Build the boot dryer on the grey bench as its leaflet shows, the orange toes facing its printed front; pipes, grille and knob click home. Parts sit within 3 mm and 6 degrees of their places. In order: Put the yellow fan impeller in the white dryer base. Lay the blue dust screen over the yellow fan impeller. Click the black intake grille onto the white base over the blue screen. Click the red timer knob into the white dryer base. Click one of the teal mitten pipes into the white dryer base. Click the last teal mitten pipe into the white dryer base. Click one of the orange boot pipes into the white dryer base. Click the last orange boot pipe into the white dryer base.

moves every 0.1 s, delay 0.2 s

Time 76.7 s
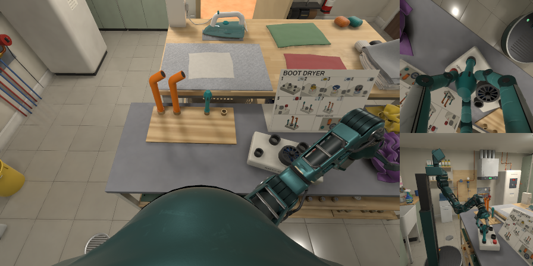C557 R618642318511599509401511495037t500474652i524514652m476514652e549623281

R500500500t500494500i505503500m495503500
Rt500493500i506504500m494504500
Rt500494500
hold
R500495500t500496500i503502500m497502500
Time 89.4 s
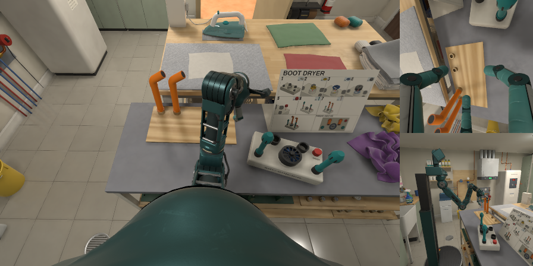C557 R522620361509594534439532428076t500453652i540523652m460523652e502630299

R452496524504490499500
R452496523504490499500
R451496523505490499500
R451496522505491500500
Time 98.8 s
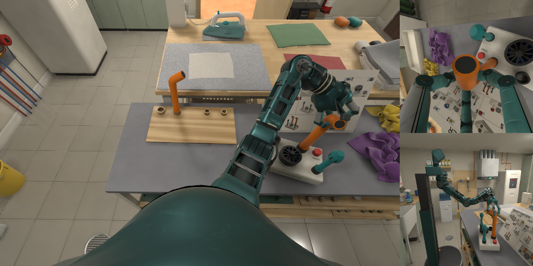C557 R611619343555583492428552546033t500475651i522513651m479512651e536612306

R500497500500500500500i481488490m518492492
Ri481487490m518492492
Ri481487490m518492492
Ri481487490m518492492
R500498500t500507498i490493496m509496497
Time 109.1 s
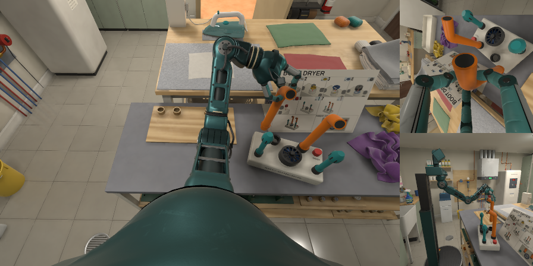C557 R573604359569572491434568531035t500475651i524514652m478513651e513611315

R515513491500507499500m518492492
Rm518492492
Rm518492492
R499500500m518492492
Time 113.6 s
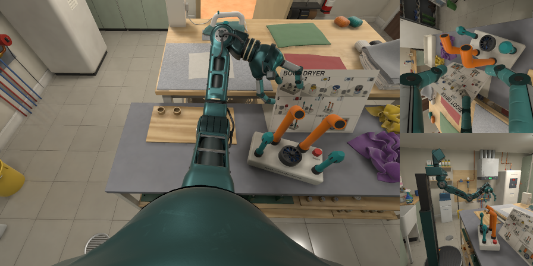C557 R565599359568571481439568541086t500448652i544526652m456526652e509605320

R500500500
hold
hold
hold
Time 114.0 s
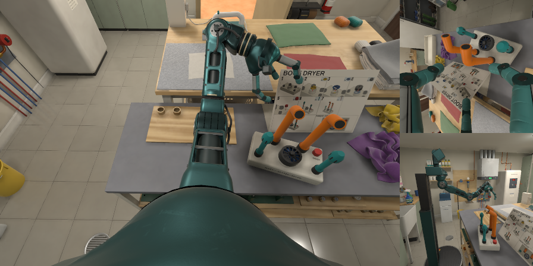C557 R563597359568571481439568541095t500444652i548528652m452528652e507603321

hold
hold
hold
hold
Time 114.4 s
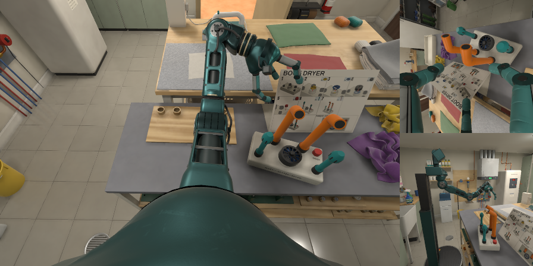C557 R563597359568571481439568541095t500444652i548528652m452528652e507603321

hold
hold
hold
hold
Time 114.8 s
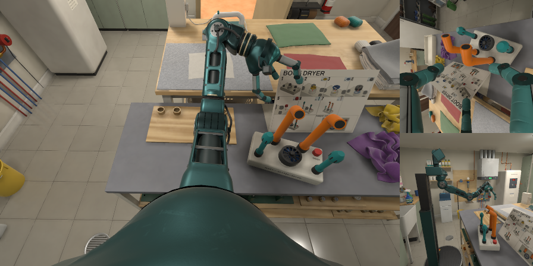C557 R563597359568571481439568541095t500444652i548528652m452528652e507603321

done
